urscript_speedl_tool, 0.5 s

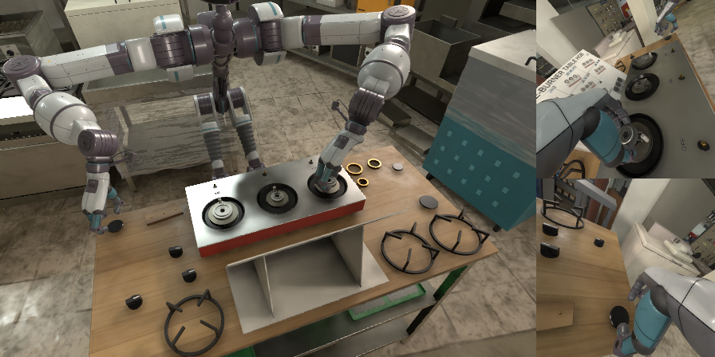R -518 782 613, 0 100 -1, -19 -1 -98, 32, tips 24 22 136, 24 94 137, 8 54 93. L 181 704 712, 0 100 -2, 65 1 76, 42, tips 21 -27 153, 33 -90 154, 9 -89 154. Base. Camera 817, -2 70 71, 100 2 0

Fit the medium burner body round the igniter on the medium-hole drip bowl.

speedl(in_tool([0.000, 0.000, 0.000, 0.00, 0.00, 0.00]), a=5) # right
rq_move(186) # right
set_thumb([0.000, 0.000, 0.000]) # right
set_index([0.000, 0.000, 0.000]) # right
set_middle([0.000, 0.000, 0.000]) # right
speedl(in_tool([0.009, 0.005, 0.013, 0.00, 0.00, 0.00]), a=5) # left
rq_move(196) # left
set_thumb([0.000, 0.000, 0.000]) # left
set_index([0.000, 0.000, 0.000]) # left
set_middle([0.000, 0.000, 0.000]) # left
set_base([0.000, 0.000, 0.000])
